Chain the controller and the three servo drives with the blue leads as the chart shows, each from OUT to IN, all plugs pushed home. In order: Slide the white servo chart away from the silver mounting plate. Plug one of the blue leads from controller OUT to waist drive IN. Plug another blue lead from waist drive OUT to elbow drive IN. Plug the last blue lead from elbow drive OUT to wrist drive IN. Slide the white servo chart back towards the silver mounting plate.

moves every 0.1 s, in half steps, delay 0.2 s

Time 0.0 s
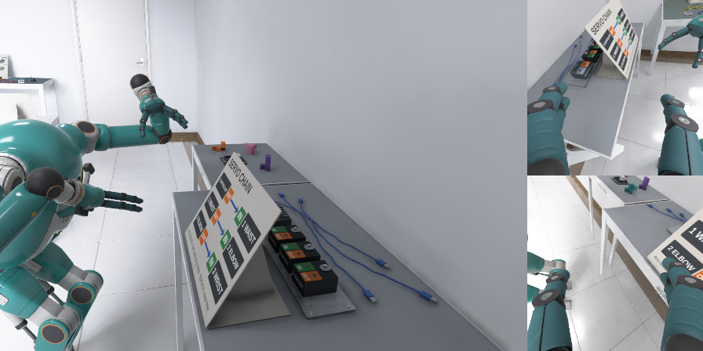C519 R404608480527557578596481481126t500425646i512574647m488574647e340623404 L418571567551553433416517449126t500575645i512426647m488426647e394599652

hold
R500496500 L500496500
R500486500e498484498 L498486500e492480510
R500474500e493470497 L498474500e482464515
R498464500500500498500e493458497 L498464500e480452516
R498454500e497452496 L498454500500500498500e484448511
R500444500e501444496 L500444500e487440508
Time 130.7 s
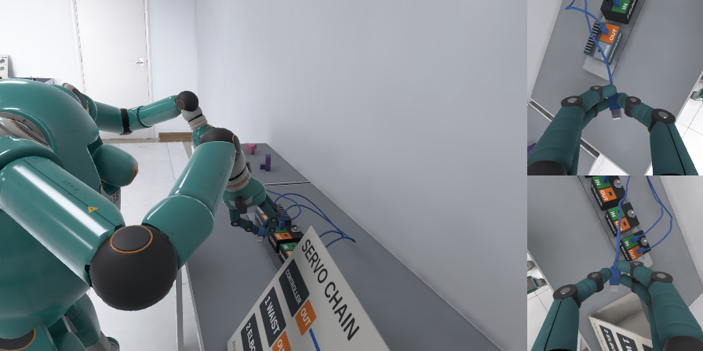C519 R503595432534588533594469487007t500487645i512510646m488512647e466559341 L470597544546588489425532443003t500509643i512493646m488486647e379571580

R491538495476478518500 L471538564515524527500t500494498i500501500m500512496
R493548496477480516500 L476550553514522525500
R497558497480484513500 L480560546512518522500t500491496i500502499m500513495
R501568498482486511500 L487568536511516520500t500493497i500500499m500511495
R502574499485488510500 L492574529509516517500t500494497i500498500
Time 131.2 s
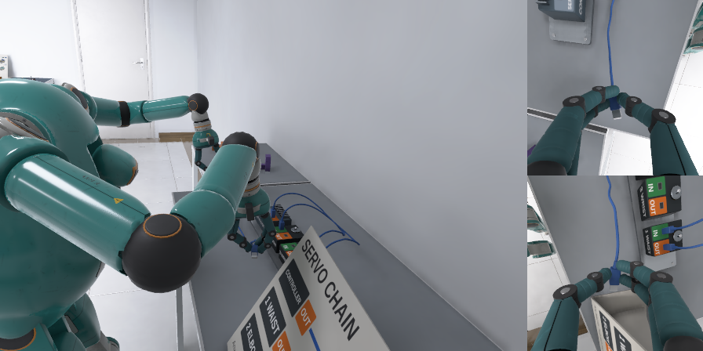C519 R500606430513598516598485513007t500487645i512510646m488512647e472560350 L461607562521598493408517464002t500511644i512498644m488486647e377566582

R502574499487488509500 L495576524508514515500t500493497i500499500
R502570499489490507500 L496572522509510513500t500491496i500501499m500513495
R502556501492492506500 L497560518505508510500t500493497i500501500m500511496
R502544501493494504500 L497548512504506507500t500495498
R500528500 L498536506t500492496m500513495
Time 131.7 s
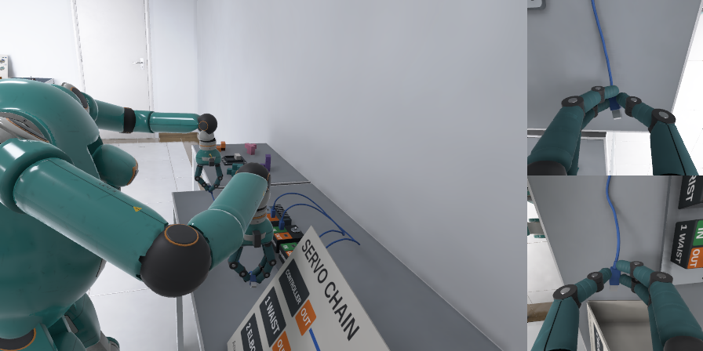C519 R500625429503600503597497525007t500487645i512510646m488512647e473567357 L458627570504600499403504477002t500510644i512497644m488486647e382571579

R500520500 L499526502502502501500t500494497i500499500m500511496
R500510500 L500516500t500492497i500501500m500512496
R500506500 L501512498t500490495i500502499m500514494
Lt500488494i500503499m500515494
L499506498t500486493i500504498m500517493
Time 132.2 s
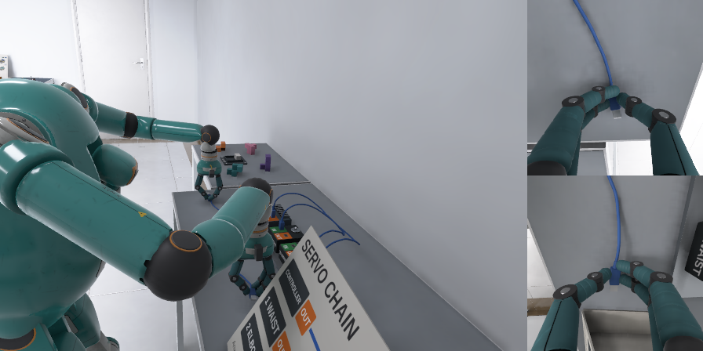C519 R500632429501600500596499528007t500487645i512510646m488512647e473571359 L458635572501600501402501481002t500511644i512498643m488486647e383575578

Lt500484492m500518493
Lt500483491i500505498m500518492
hold
Li500504499
hold
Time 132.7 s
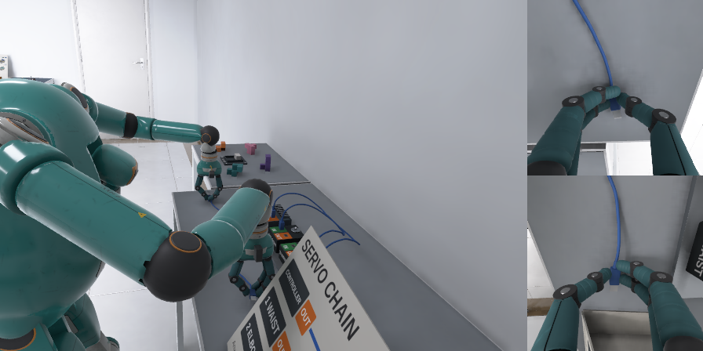C519 R500633429501600500596499528007t500487645i512510646m488512647e473571359 L458636572501600502402502481000t500510644i512499643m488487647e383575578

hold
hold
hold
R500502500
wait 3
Lt500491496i500502499m500510496
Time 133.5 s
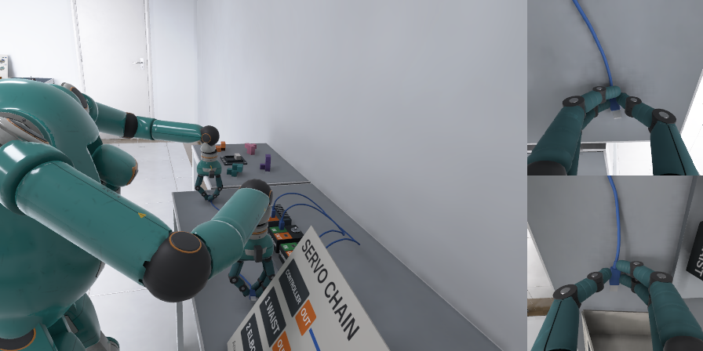C519 R500633429501600500596499528007t500487645i512510646m488512647e473571359 L458636572501600502402502481000t500510643i512499643m488487647e383575578

L499504498t500501500i500501500m500501500
Lt500502500i500498500m500499500
R500500500 Lt500502500i500497500m500497500
R500500500 Lt500503500i500495501m500496500
Lt500506500i500489502m500495499
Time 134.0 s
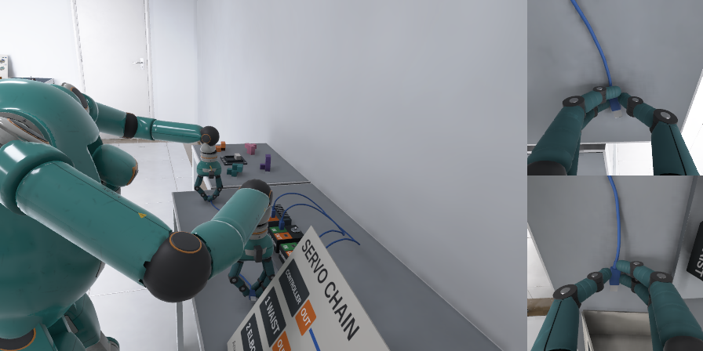C519 R500633429501600500596499528007t500487645i512510646m488512647e473571359 L458636572501600501402501481004t500513644i512499642m488485647e383575578

Lt500506501i500487503m500497500
Li500488503m500499500
Lt500502501i500492502
Li500492502
Li500492502m500501499
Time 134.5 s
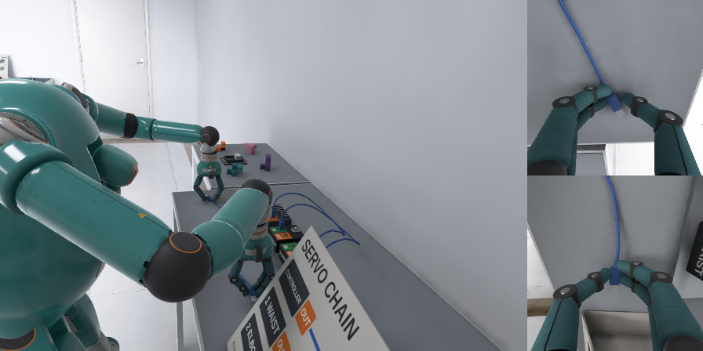C519 R500633429501600500596499528007t500487645i512510646m488512647e473571359 L458636571501600501402501481018t500519645i512487645m488480647e383575578

Li500492502
Li500492503
Li500497501
Li500501500
Li500503499
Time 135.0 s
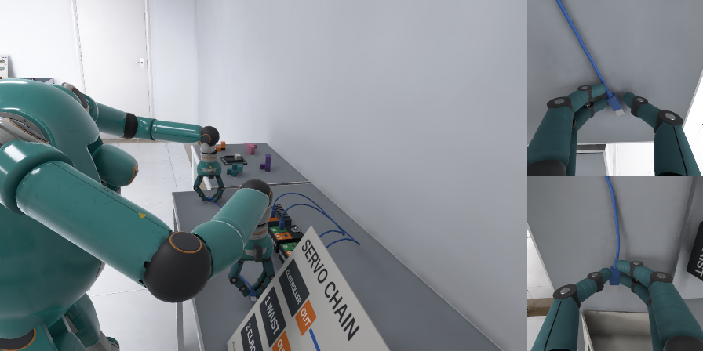C519 R500633429501600500596499528007t500487645i512510646m488512647e473571359 L458636572501600501402501481023t500520645i512478647m488481646e383575578

L501498498
hold
L500498500
hold
hold
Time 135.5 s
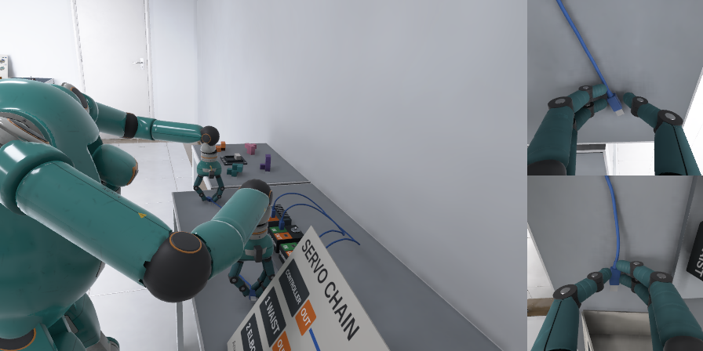C519 R500633429501600500596499528007t500487645i512510646m488512647e473571359 L458636571501600501402501481022t500520645i512480647m488481646e383575578

hold
L499498502500490500500
L499498504500480500500
L498496506498466501500
L500494508498454501500
L501494511498448499500
